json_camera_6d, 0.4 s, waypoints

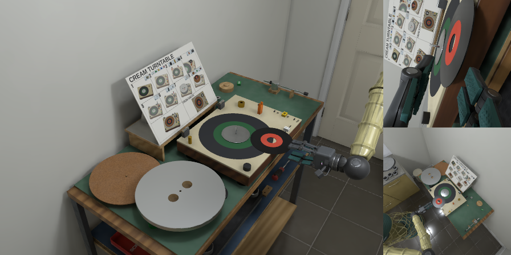R 404 91 1407, -79 -23 58, 14 84 52, 44. Base. Camera 1042, -1 -80 -60
{"arm": {"position": [0.404, 0.091, 1.407], "rotation": [0.603, -0.486, 0.632, 0.136, 0.844, 0.519], "gripper": 0.044}, "base": [0.000, 0.000, 0.000]}

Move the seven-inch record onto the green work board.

{"arm": {"position": [0.385, 0.084, 1.420], "rotation": [0.603, -0.483, 0.635, 0.136, 0.846, 0.515], "gripper": 0.044}, "base": [0.000, 0.000, 0.000]}
